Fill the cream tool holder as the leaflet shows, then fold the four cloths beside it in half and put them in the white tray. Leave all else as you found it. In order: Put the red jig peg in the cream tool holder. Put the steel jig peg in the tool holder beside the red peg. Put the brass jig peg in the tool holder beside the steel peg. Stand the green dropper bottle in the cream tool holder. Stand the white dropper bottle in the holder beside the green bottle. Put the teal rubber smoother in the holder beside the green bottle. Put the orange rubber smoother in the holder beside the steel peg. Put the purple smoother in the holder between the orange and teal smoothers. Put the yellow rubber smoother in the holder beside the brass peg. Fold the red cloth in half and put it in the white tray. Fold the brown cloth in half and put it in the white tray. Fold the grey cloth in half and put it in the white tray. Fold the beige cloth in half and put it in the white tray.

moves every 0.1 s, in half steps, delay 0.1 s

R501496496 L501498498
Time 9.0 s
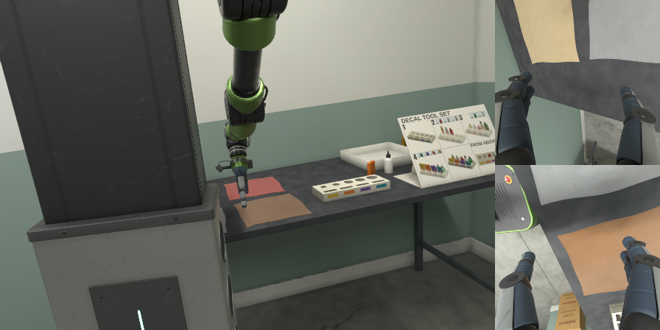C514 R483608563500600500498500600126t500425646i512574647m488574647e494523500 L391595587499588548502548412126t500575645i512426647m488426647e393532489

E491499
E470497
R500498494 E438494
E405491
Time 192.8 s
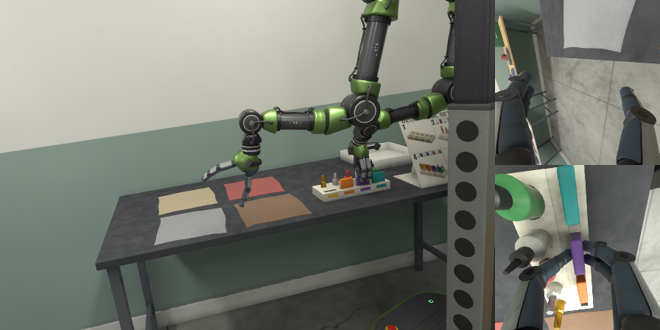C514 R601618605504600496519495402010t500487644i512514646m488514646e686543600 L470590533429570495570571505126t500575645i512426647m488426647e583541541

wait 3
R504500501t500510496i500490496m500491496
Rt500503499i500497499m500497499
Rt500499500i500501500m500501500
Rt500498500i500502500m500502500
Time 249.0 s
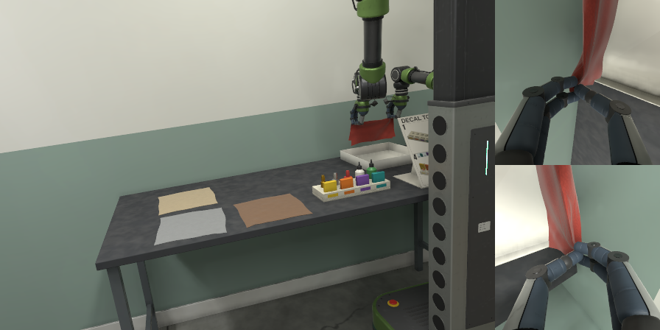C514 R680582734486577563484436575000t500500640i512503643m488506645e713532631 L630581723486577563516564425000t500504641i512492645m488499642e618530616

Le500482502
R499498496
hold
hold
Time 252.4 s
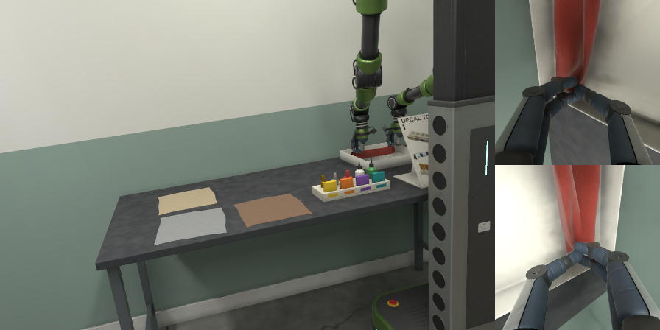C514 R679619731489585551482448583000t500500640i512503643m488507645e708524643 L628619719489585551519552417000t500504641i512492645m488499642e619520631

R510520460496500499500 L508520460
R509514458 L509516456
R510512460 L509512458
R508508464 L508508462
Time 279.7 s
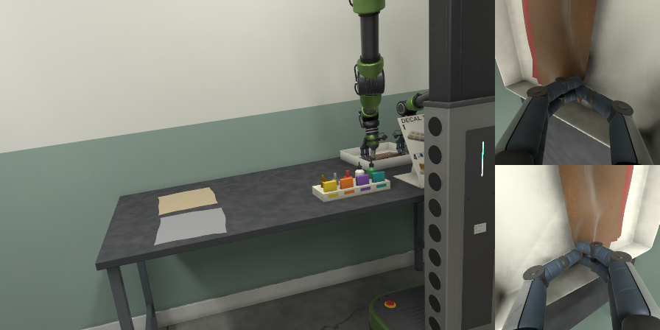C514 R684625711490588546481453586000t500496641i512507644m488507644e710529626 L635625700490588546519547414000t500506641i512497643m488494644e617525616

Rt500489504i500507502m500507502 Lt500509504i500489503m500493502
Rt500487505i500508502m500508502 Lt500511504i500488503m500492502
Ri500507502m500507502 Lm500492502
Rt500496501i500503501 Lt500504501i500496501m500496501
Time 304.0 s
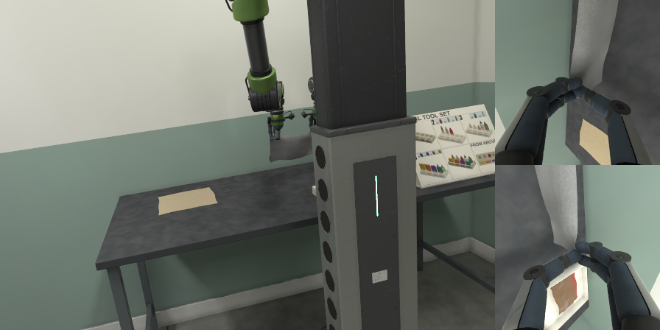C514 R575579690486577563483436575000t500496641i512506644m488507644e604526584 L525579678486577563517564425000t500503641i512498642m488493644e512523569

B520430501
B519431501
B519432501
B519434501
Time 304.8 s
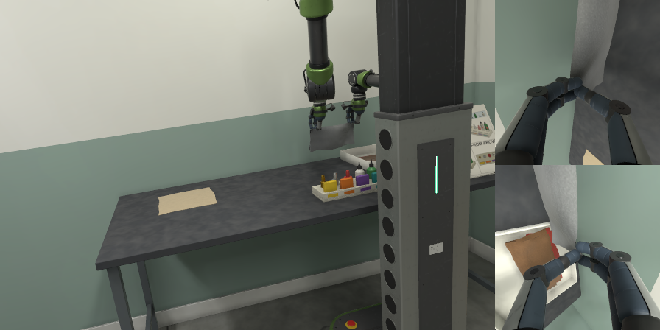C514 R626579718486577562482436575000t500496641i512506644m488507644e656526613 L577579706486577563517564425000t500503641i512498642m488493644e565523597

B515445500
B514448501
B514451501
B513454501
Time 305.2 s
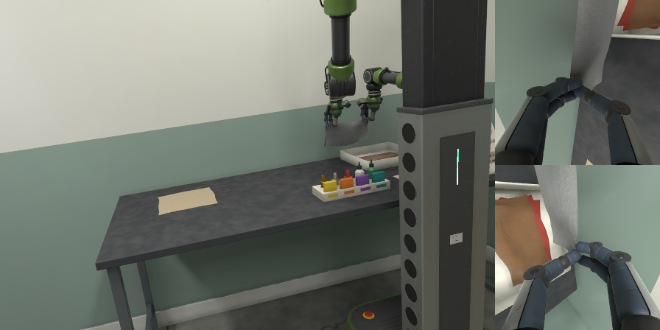C514 R647579730486577562482436575000t500496641i512506644m488507644e678526625 L598579718486577563517564425000t500503641i512498642m488493644e586523609

B512458500
B510462500
B509466500
L497498496 B508470501
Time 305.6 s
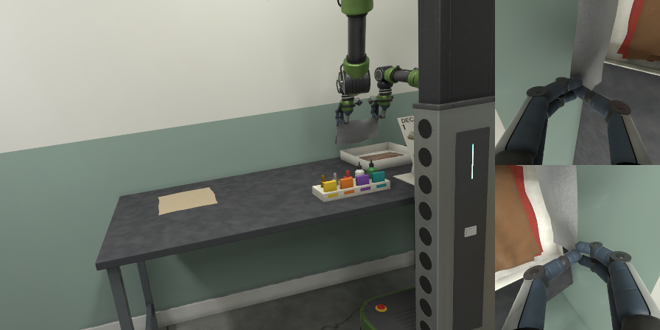C514 R663579739486577562482436575000t500496641i512506644m488507644e695526634 L614579727486577563517564425000t500503641i512498642m488493644e603523618

B507475501
B506480500
B505484500
B503488500
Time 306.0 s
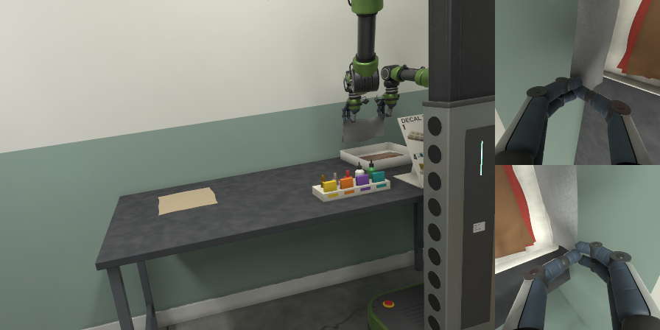C514 R672579743486577562482436575000t500496641i512506644m488507644e705526639 L623579732486577563518564425000t500503641i512498642m488493644e613523623

B502493500
hold
hold
hold
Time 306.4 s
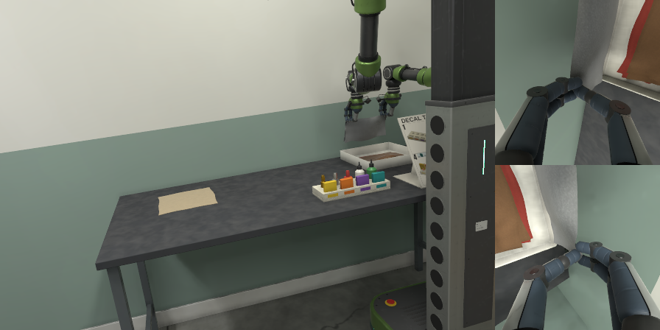C514 R675579745486577562482436575000t500496641i512506644m488507644e708526641 L625579733486577563518564425000t500503641i512498642m488493644e616523625

hold
hold
hold
hold
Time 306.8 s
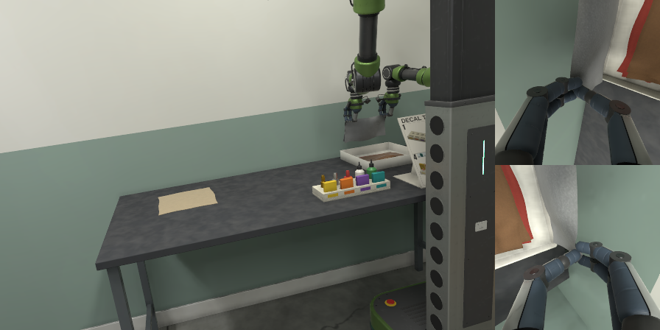C514 R674579745486577562482436575000t500496641i512506644m488507644e708526641 L624579733486577563518564425000t500503641i512498642m488493644e616523625

hold
R501506496 L501506496
R501514496 L501514496
R505524495498500500500 L504524497498500500500
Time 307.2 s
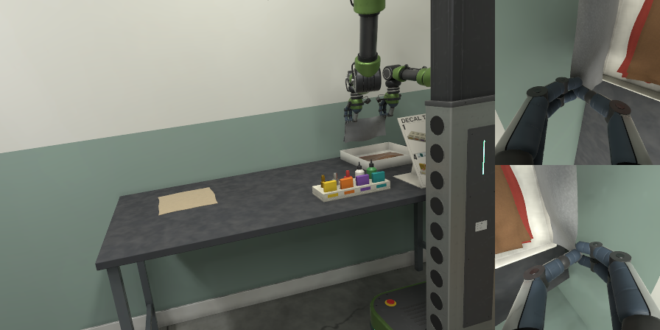C514 R674580745486577562482436575000t500496641i512506644m488507644e708526641 L625579733486577563518564425000t500503641i512498642m488493644e616523625

R508530497 L506530499
R510536497498502500500 L508536499498502500500
R510538497498502500500 L510540499498502498500
R509540495 L510540499
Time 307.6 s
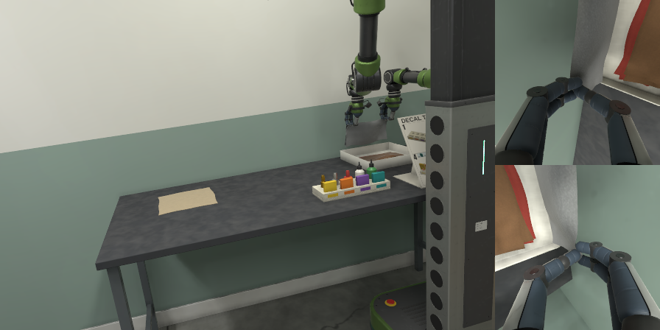C514 R676585745486577562483437576000t500496641i512506644m488507644e708526641 L626585733486577562517563425000t500503641i512498642m488493644e617523626

R507540495498500500500 L510540499496500499500
R507540495496500499500 L508540497
R506542497 L506542497496500501500
R504542497496500499500 L504542497
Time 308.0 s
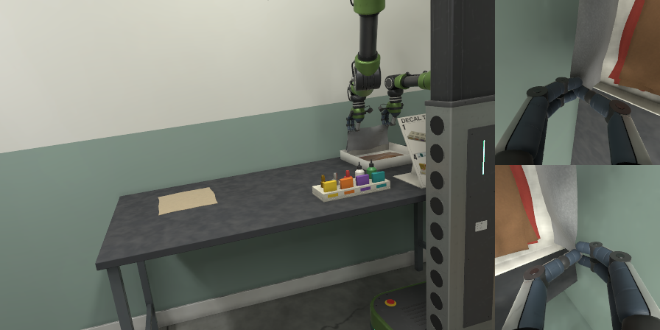C514 R677593744486579560483438577000t500496641i512506644m488507644e708526642 L627592733487579560517562423000t500503641i512498642m488493644e617521629

R502542498496500499500 L502542498496502499500
R501540496496500499500 L499542496496500499500
R501540494496500499500 L499542494494500499500
R502538486496500499500 L502538488496500499500
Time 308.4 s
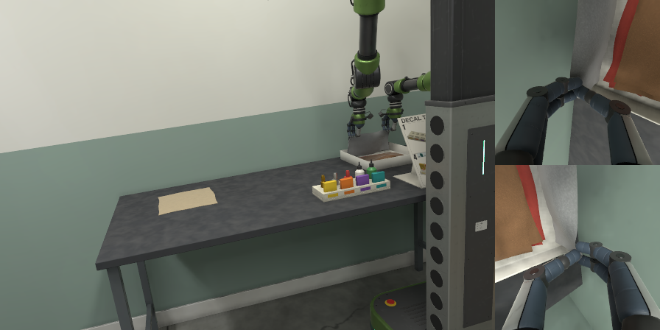C514 R678600744487580558482440578000t500496641i512506644m488507644e708525644 L628600733487580558517560422000t500503641i512498642m488493644e618520632

R505534477496500499500 L505532477496500499500
R507526469496500501500 L507526467496500499500
R508520462496500501500 L508520460496500499500
R508518460496500499500 L508520460496500499500
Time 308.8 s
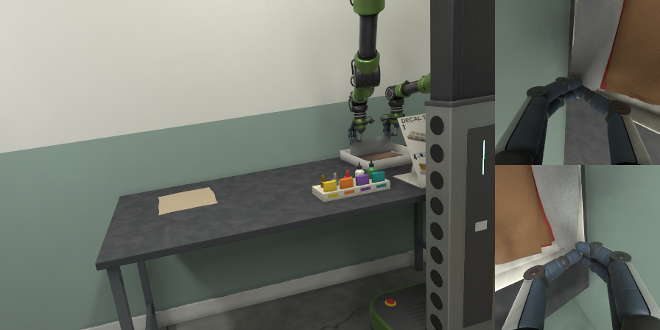C514 R678606740487582556482443580000t500496641i512506644m488507644e708525644 L629606729487582556518557420000t500503641i512498642m488493644e618519632

R508520460496500499500 L506520461496500499500
R507524465496500499500 L506524463496500499500
R507528467496500499500 L507526467496500499500
R505528467496500499500 L507528469496500499500
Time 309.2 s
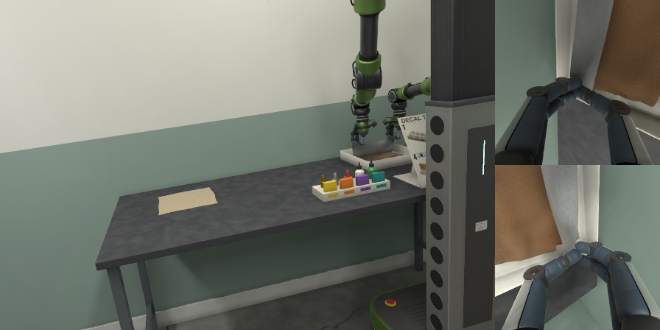C514 R680610734488583554482445581000t500496641i512506644m488507644e709527640 L630610723488583554518555419000t500503641i512498642m488493644e618521628

R507528467496500499500 L505530467496500499500
R507528467496500499500 L505530465496500499500
R507530467496500499500 L507528467496500499500
R505528467496500501500 L507528467496500499500
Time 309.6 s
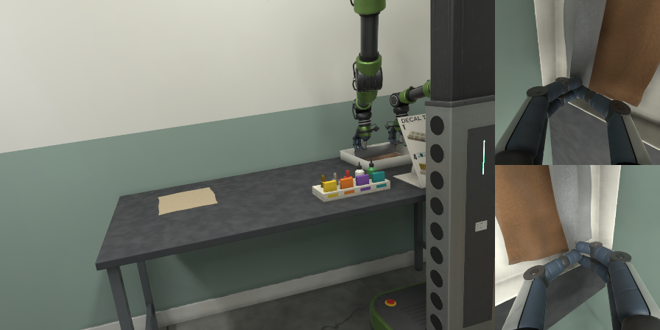C514 R681616728489585552481447583000t500496641i512506644m488507644e710527638 L631616717489585551519553417000t500503641i512498642m488493644e618522626

R505528469496500501500 L507528469496500499500
R506526471496500499500 L505528469496500501500
R506524473496500499500 L504524473
R505516477 L505516477498500500500
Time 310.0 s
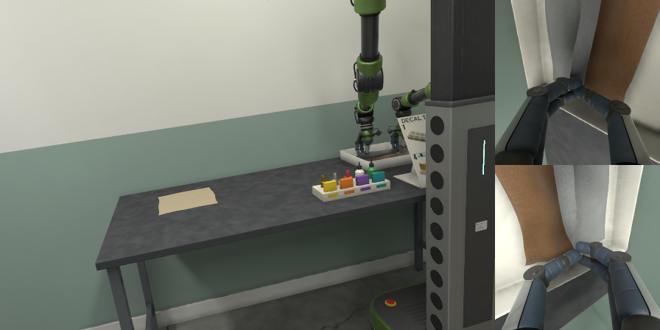C514 R682621723489586549481449584000t500496641i512506644m488507644e710528636 L632621712489586549519551416000t500503641i512498642m488493644e619523625

R503510481 L503510481
R502504488 L502504488
hold
R500500498
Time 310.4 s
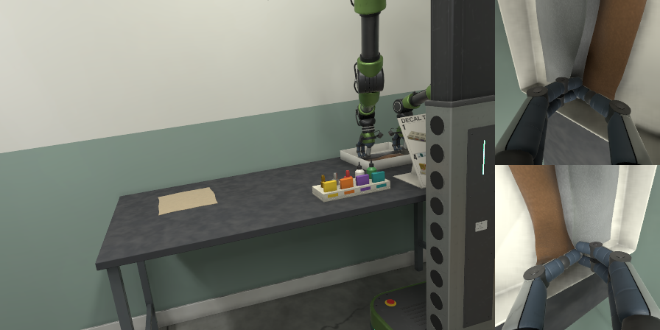C514 R683623721489587549481450585000t500496641i512506644m488507644e711528634 L633623709489587549519550415000t500503641i512498642m488493644e619524623

hold
hold
R500498498
hold
hold
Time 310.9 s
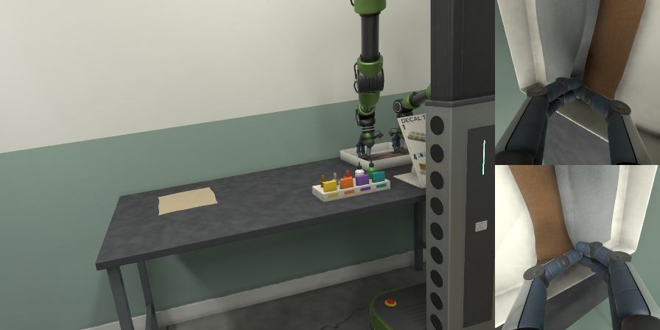C514 R683623721489587549481450585000t500496641i512506644m488507644e711528634 L633623710489587549519550415000t500503641i512498642m488493644e619524623

hold
hold
L497498496
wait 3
R499498496 L499500496
R501498494t500509495i500492496m500491496 L501500494t500491495i500504498m500510496
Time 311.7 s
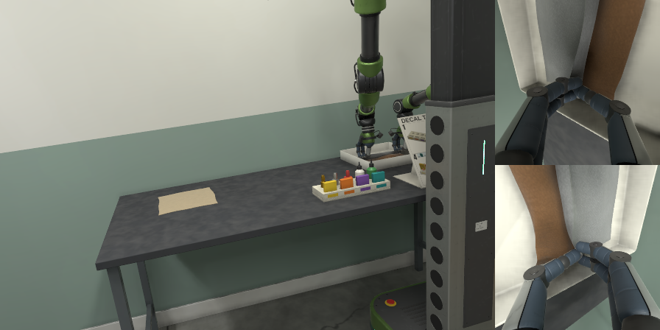C514 R683623721489587549481450585000t500496641i512506644m488507644e711528634 L633623709489587549519550415000t500503641i512498642m488493644e618524623

R501498492t500495502i500504501m500503501 Lt500506501i500492502m500497500
Rt500488504i500509502m500509502 L501498492t500512504i500488504m500493502
R501498494t500479504i500517502m500517502 L501498494t500522505i500481504m500483503
Ri500515502 L501498494m500485502
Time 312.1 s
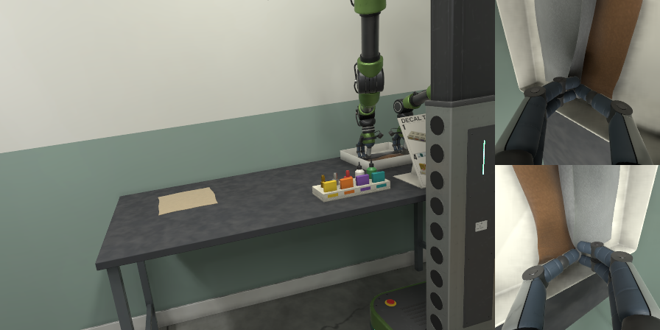C514 R683623720489587549481450585001t500492643i512510645m488509645e711529633 L633623709489587549519550415000t500508642i512492644m488491645e618524622

Rt500491501i500509501m500509501 Lt500510501i500490501m500491501
R499500496
hold
hold
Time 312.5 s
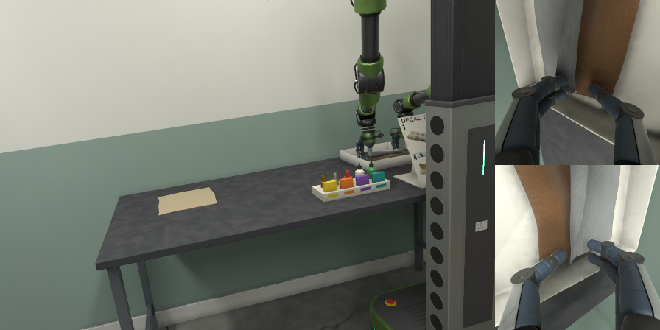C514 R683623720489587549481450585030t500476645i512523646m488523647e711529633 L633623708489587549519550415030t500524645i512478647m488477647e618524622

hold
R501498496498500498500 L499498496498500498500
R501498494494500499500 L501500492494500499500
R502498490490500498500 L500500490490500498500
R502500488488500498500 L502500488488500498500
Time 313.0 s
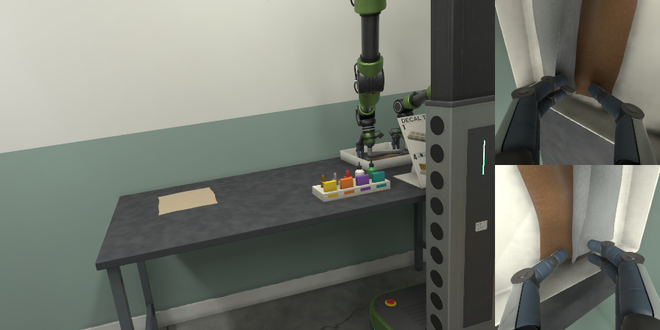C514 R683623719489588547481452586030t500476645i512523646m488523647e711529633 L633623708489588547519548414030t500524645i512477647m488477647e618524622

R502500486485500496500 L502500488485500496500
R502500484483500496500 L504500487483502496500
R503500481483500496500 L502502486483502494500
R505500479483500496500 L502500484483500494500
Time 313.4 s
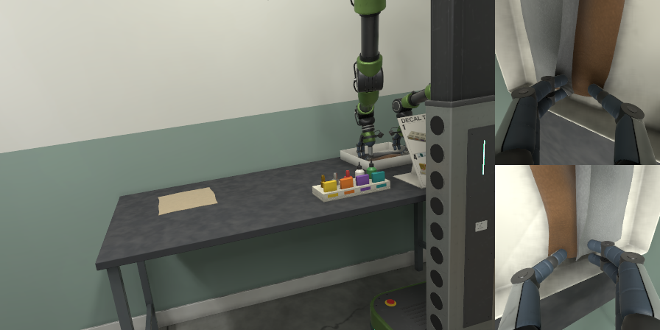C514 R684623716491592539480460590030t500476645i512523646m488523647e710528636 L634623705491592539519540410030t500524645i512477647m488477647e619523625

R505500479483500496500 L503500481483500496500
R503500479483500496500 L505500479483500496500
R503502479483500496500 L503500481483500496500
R503500481485500496500 L504500483485500496500
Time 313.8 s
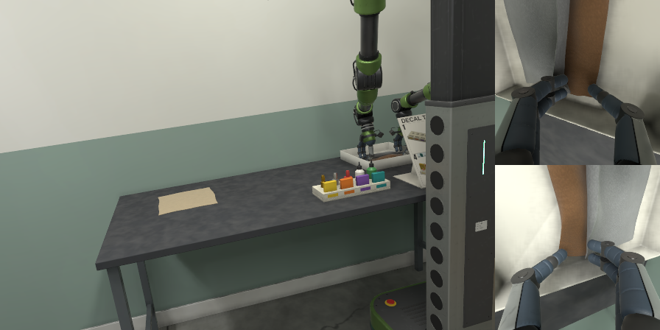C514 R684624713493595529479470593030t500476645i512523646m488523647e709527639 L634624702494595529520530407030t500524645i512477647m488477647e619521629

R504500485487500496500 L502500488488500498500
R502500490 L500500488492500499500
R501500492496500499500
hold
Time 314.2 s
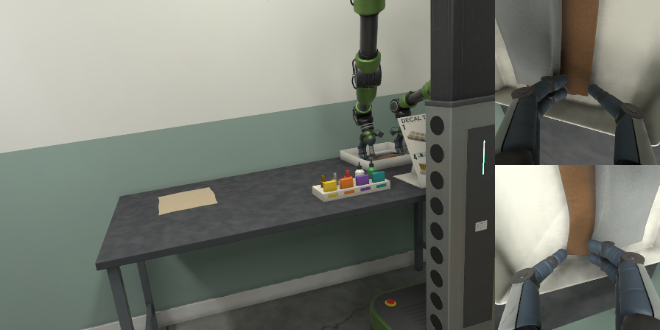C514 R685624711495597523479477595030t500476645i512523646m488523647e708526641 L635624700495597523521523405030t500524645i512477647m488477647e619519633

hold
R500498498
hold
hold
R501496494 L501496492i500499500m500499500
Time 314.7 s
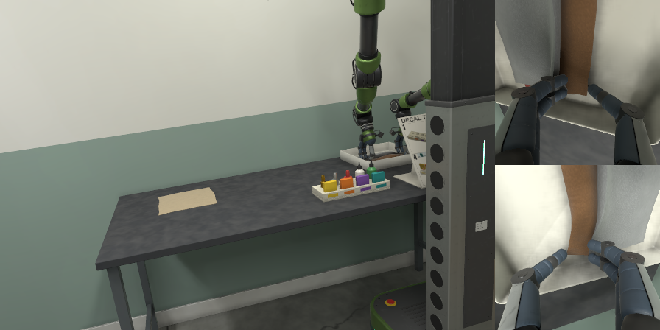C514 R685624710495597522479477595030t500476645i512523646m488523647e708526641 L635624700495597522521523405030t500524645i512477647m488477647e619519633

R502492488t500499500i500501500m500501500 L504492485t500501500i500498500
R504486483 L505488479
R504478483504500501500t500498500i500502500m500502500 L505480479502498500500t500502500m500498500
R502472486506500501500 L503474481506498499500t500501500
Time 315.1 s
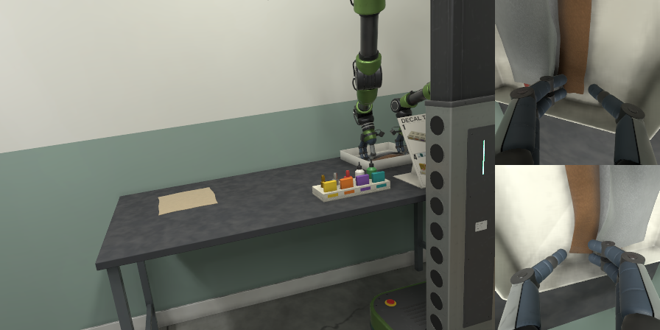C514 R685623709495597522479477595031t500475645i512524646m488524647e709527639 L635623698495597522521523405032t500525645i512476647m488476647e619521630

R502470488509500503500t500498500 L502468486508500501500t500501500i500499500
R501468492509500503500t500499500i500501500m500501500 L500468490509500503500t500501500
R501470494508500501500 L501470492509500503500
R499478496508500501500 L501476494508500501500
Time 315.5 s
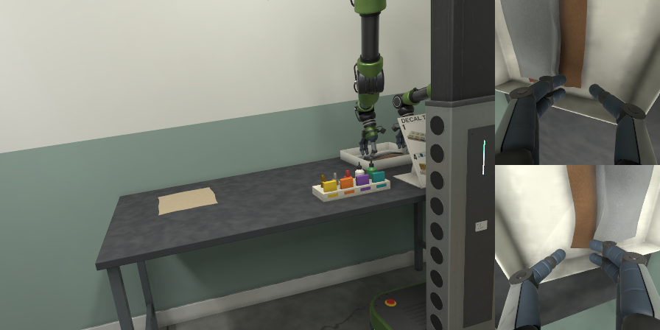C514 R686618707494596527479472594035t500473645i512525647m488525647e711529632 L636618696494596527521527406035t500527645i512475647m488475647e618525621

R499484496 L499482496506500501500
L500490498
R500494498
hold
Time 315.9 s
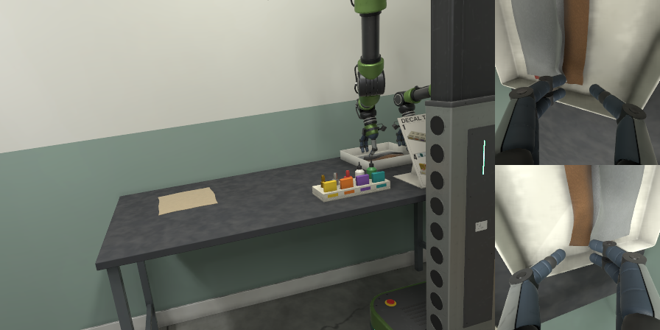C514 R686615707493595530479470593035t500473645i512526647m488526647e712530629 L636615696494595530521530407035t500527645i512475647m488475647e617526617

hold
R497482496508500501500t500499500i500501500m500501500 L497484494506500501500i500499500m500499500
R495466493515500504500 L493466491512500502500
R484450486519500505500 L481450485519500505500
R471440480521500505500 L470440478521500505500t500501500
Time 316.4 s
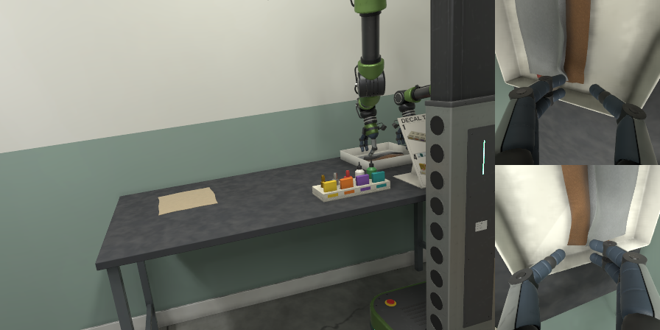C514 R685613707493594533479466592036t500473645i512526647m488526647e713530626 L635613696493594532521533408036t500527645i512474647m488474647e616527613

R454438475521500505500 L453438473521500505500
R441440470519500503500 L441440470519500503500
R433442470517500504500 L433444470517500504500
R430444468515498504500 L430444468515498504500
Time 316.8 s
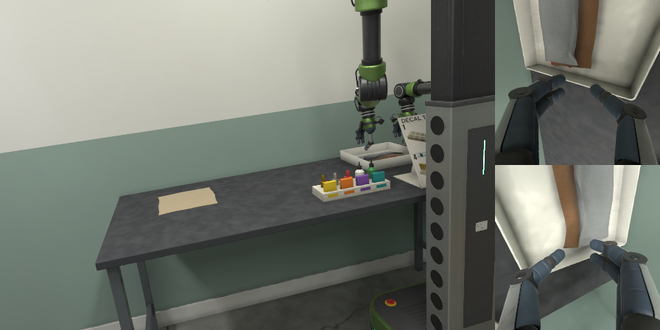C514 R679603703490589544481455587037t500472645i512526647m488526647e716531617 L628603692491590543520544413037t500528645i512474647m488474647e613530599

R430444468515498504500 L430444466515498504500
R432444468515498504500 L432444466515498506500
R437448469513500504500 L439448469515498504500
R445454472511500504500 L445454472513498504500i500499500m500499500
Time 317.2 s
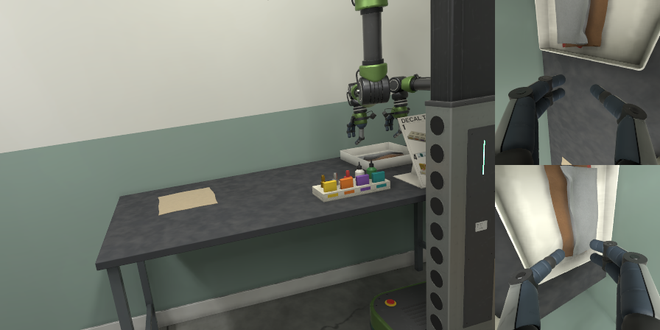C514 R666593698489585552481447582037t500472645i512526647m488526647e718531613 L616593687489585551519552417037t500528645i512474647m488474647e610531587

R456464478509498503500 L456464478510500502500
R467474485507498503500 L467474485507500503500
R480484491 L482484491
R491492495502500502500
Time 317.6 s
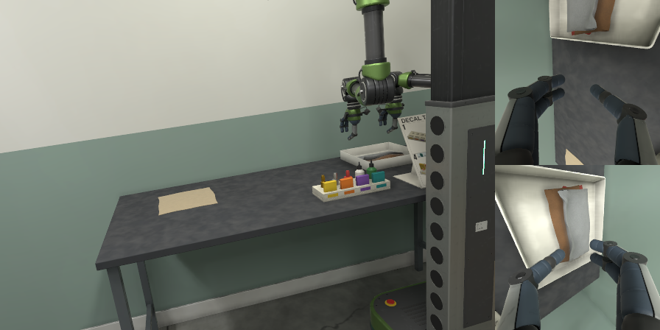C514 R658586694487581557481442579037t500472645i512526647m488526647e719531612 L608586683487581557519558421037t500528645i512473647m488473647e610531579

hold
hold
hold
hold
hold
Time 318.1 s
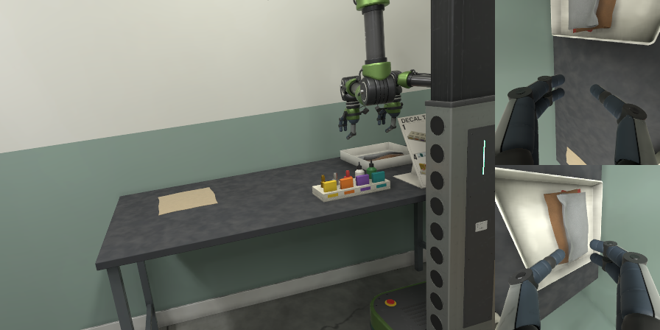C514 R657585694486581558482441579037t500472645i512526647m488526647e719531612 L607585682487581557519558421038t500528645i512473647m488473647e610531578

B500503500
B500507500
B500512500
B500516500
B500521500
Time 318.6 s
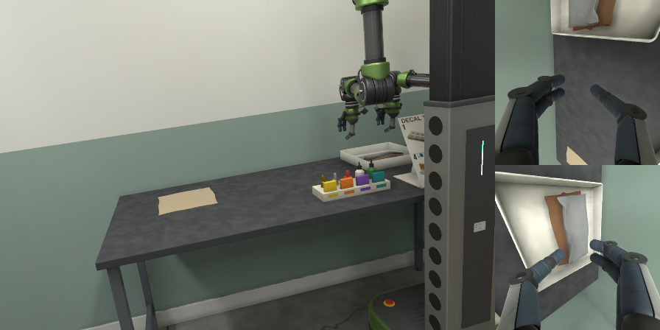C514 R655585694486581557482441579037t500472645i512526647m488526647e716531611 L605585682486581557518558421038t500528645i512473647m488473647e608531577

B500526499
B500531499
B500535500
B500539500
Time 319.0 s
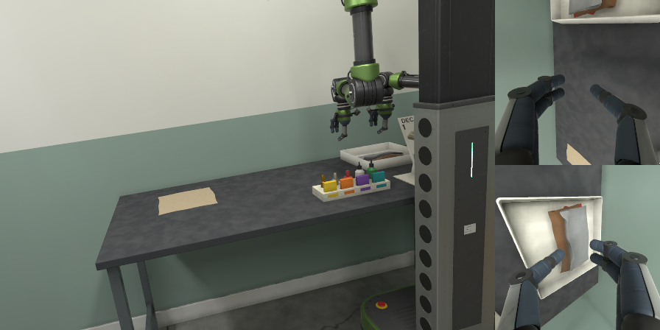C514 R644585691486581558482441579037t500472645i512526647m488526647e706531609 L594585679487581557518558421038t500528645i512473647m488473647e597531575

B500543499
B500547499
B500550500
B500553500
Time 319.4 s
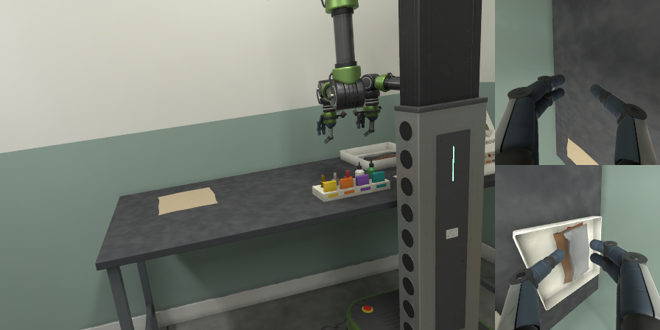C514 R627585687486581558482441579037t500472645i512526647m488526647e689531604 L577585675487581557518558421038t500528645i512473647m488473647e580531571

B500557499
B500560499
B499562499
B499564499
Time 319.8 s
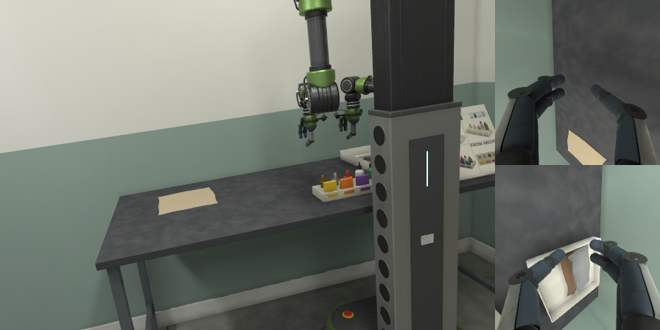C514 R604585681487581558482441579037t500472645i512526647m488526647e665531599 L554585670487581557518558421038t500528645i512473647m488473647e556531566

B500566499
B500568499
B500570500
B500571500
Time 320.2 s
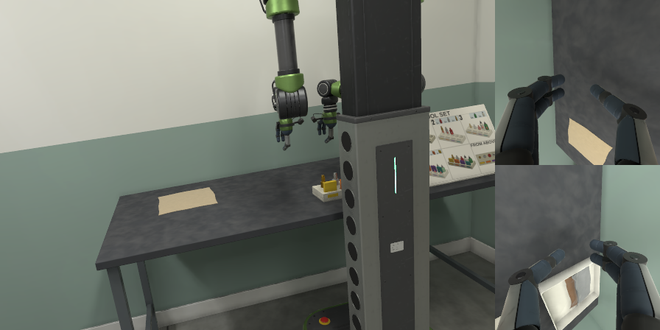C514 R576585675487581558482441579037t500472645i512526647m488526647e638531592 L526585663487581557518558421038t500528645i512473647m488473647e529531559

B500571499
B500571499
B500571499
B500571499
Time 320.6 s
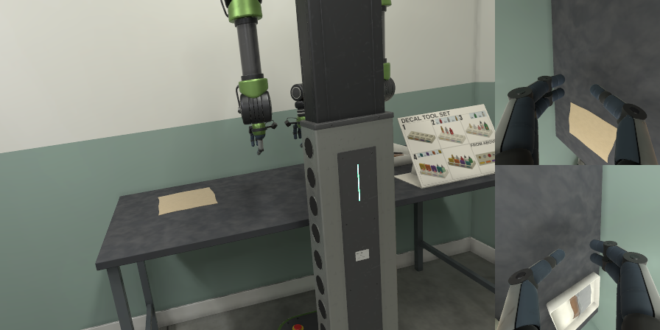C514 R547585668487581558482441579037t500472645i512526647m488526647e608531585 L497585657487581557518558421038t500528645i512473647m488473647e499531552

B500571499
B500570499
B500568499
B500566499
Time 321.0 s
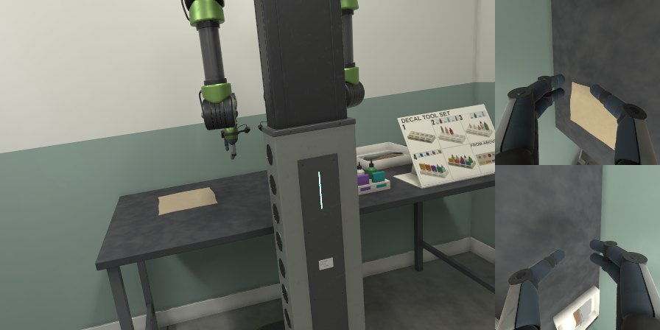C514 R518585661487581558483441579037t500472645i512526647m488526647e579531578 L467585650487581557518558421038t500528645i512473647m488473647e470531546

B500564499
B499562499
B499560500
B500557500
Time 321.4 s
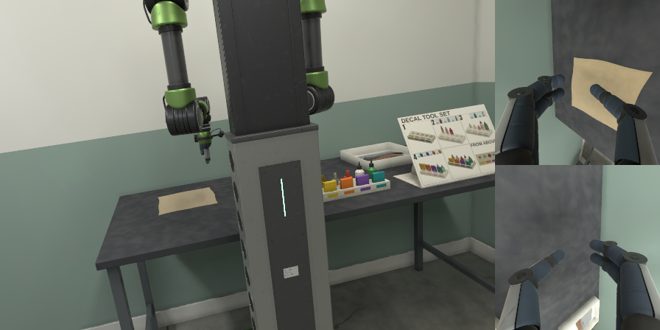C514 R491585655487581558483441579037t500472645i512526647m488526647e552531572 L441585644488581557517558421038t500528645i512473647m488473647e443531540

B500554499
B500550499
B500547500
B500543500
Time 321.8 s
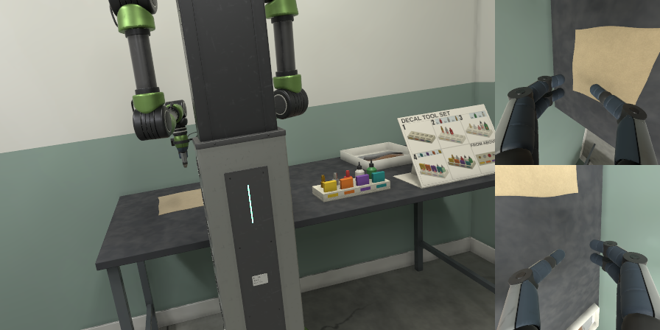C514 R468585650488581558483441579037t500472645i512526647m488526647e529531567 L418585639488581557517558421038t500528645i512473647m488473647e420531535

B500539499
B500535499
B500531500
B500526500
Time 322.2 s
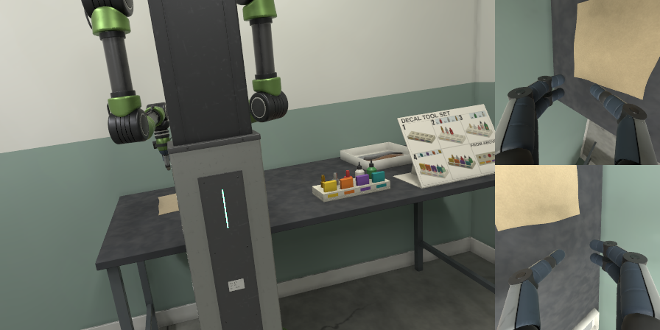C514 R451585646488581558483441579037t500472645i512526647m488526647e512531563 L401585635488581557517558421038t500528645i512473647m488473647e403531531

R504500499 B500521500
B500516500
L504498499 B500512500
B500507500
